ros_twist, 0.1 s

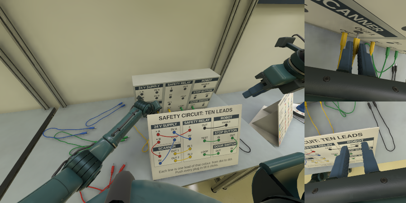R 337 -418 363, 43 0 -91, 1 -100 0, 24. L 597 -158 87, 51 -49 -71, -1 -83 56, 11. Base. Head -13 40. Camera 112 -19 586, 75 -17 -64, -22 -98 0

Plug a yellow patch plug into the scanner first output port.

right_twist: {linear: {x: 0.000, y: 0.000, z: 0.000}, angular: {x: 0.00, y: 0.00, z: 0.00}}
right_gripper: {position: 0.024}
left_twist: {linear: {x: 0.019, y: 0.003, z: 0.000}, angular: {x: 0.00, y: 0.01, z: 0.07}}
left_gripper: {position: 0.000}
cmd_vel: {linear: {x: 0.000, y: 0.000}, angular: {z: 0.00}}
head: {pan: 0.00, tilt: 0.00}
